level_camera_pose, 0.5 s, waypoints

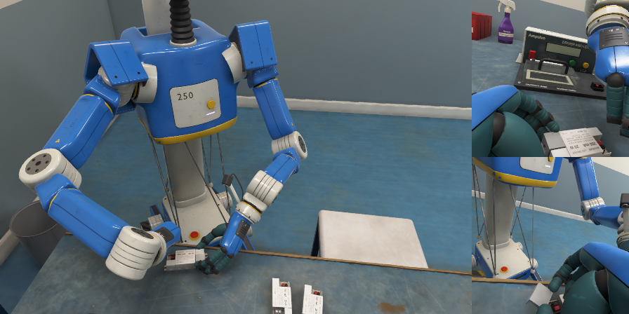R -186 658 500, -29 93 23, 60 0 80, 11, tips 18 27 107, 18 62 108, 6 45 64. L -89 682 503, -80 60 -7, -9 0 100, 36, tips 16 -20 124, 21 -71 126, 4 -71 126. Base. Camera 705, -1 61 79, 100 1 0
R453664375471593523560500580011t500500500i500500500m500500500 L478670376420560493491500600036t500500500i500500500m500500500 B500500500

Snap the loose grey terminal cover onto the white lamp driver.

R458666377463593500498499600000t499502498i501495498 L478671376420560493491500600021t500492499i500505499m500503499
